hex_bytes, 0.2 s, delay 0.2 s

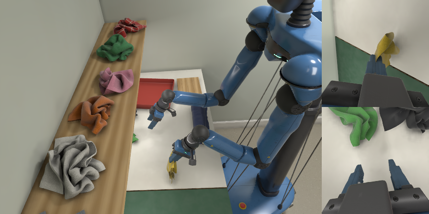R -143 1010 960, -52 85 -5, -8 1 100, 60. L -21 955 655, -57 82 1, 82 57 0, 3. Base. Camera 1855, -5 68 73, 100 8 0

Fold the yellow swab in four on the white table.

8008008008008008005D88017C17AC800800800F47800800800
